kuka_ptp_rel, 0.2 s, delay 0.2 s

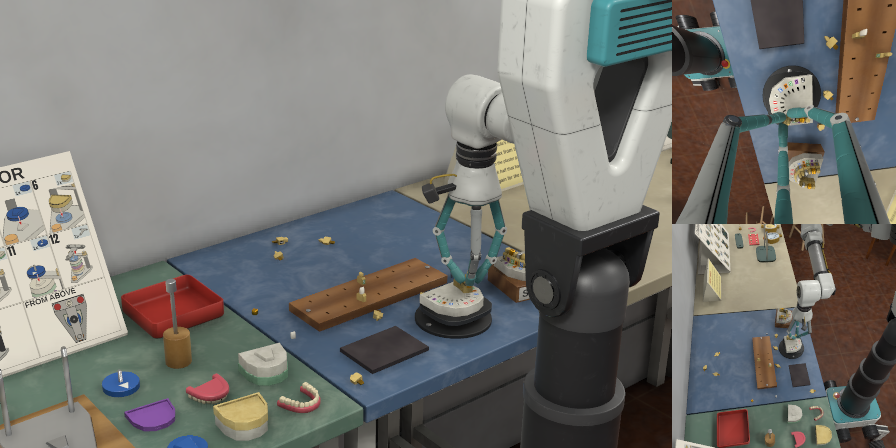R joints 76 50 -119 135 51 -73 130, 363 -158 80, 5 -4 -100, 81 -58 6, 6, tips 0 -3 199, 12 5 199, -11 5 199. Torso joints 515. Base. Camera -753 878 869, 74 -52 -42, -58 -82 -1

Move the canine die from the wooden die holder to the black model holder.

PTP_REL {A1 -0.22, A2 0.06, A3 -0.04, A4 -0.43, A5 -0.16, A6 0.30, A7 -0.30}
GRIP(0.0)
SET_thumb({thumb_x 0.0, thumb_y 3.8, thumb_z -2.5})
SET_index({index_x 2.4, index_y -1.9, index_z 0.0})
SET_middle({middle_x -2.5, middle_y -2.1, middle_z 0.0})
